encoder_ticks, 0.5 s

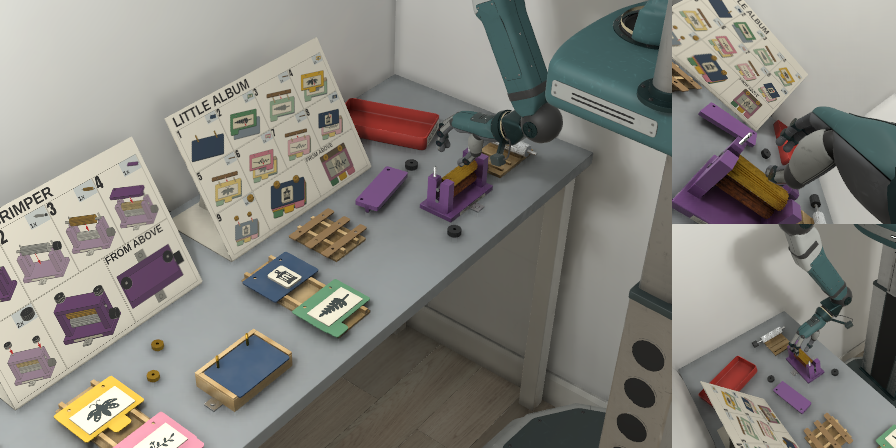R joints 1 89 121 -91 -2, 438 10 114, 40 -3 -92, 92 2 40, 32, tips 15 25 124, 23 72 125, 6 72 125. Torso joints 936. Base. Camera -638 1428 1280, 56 -56 -61, -72 -70 -1
2054,3066,3425,1014,2022,32,15,25,124,23,72,125,6,72,125,936,0,0,2048

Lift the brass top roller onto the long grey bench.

2066,3155,3342,1012,2018,40,15,19,125,23,75,126,6,74,125,936,0,0,2048
